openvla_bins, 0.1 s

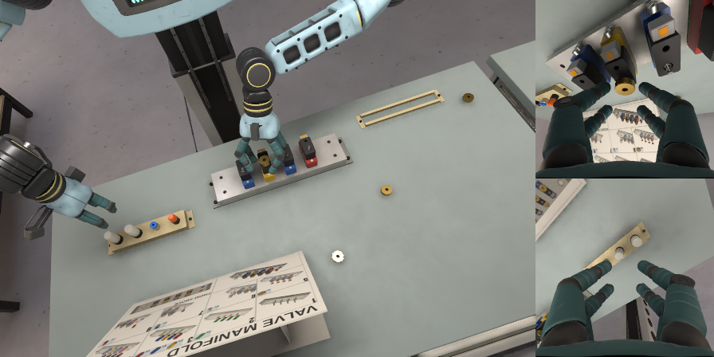R -368 76 684, 14 43 89, -93 -26 27, 33, tips 18 -24 131, 19 25 131, -19 25 131, -19 -24 131. L -12 -36 738, 5 78 62, 98 9 -19, 36, tips 19 26 131, 19 -26 131, -19 -26 131, -19 26 131. Base. Camera 763, -14 -43 -89

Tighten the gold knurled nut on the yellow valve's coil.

128 128 128 128 128 128 75 128 128 128 128 128 128 128 128 128 128 128 128 128 128 128 128 128 128 82 128 128 128 128 128 128 128 128 128 128 128 128 128 128 128
